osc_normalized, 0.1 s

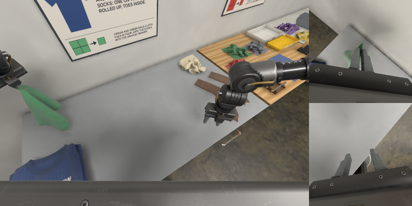R 421 -281 958, -1 0 -100, -23 -97 0, 50. L 491 564 1153, 31 50 -81, 86 -52 1, 6. Base. Head 0 54. Camera 123 0 1535, 58 0 -81, 0 -100 0

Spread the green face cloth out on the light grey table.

[0.000, 0.000, 0.000, 0.000, 0.000, 0.000, 0.09, 0.035, -0.109, 0.084, 0.000, -0.004, -0.073, 0.87, 0.000, 0.000, 0.000, 0.000, 0.000]
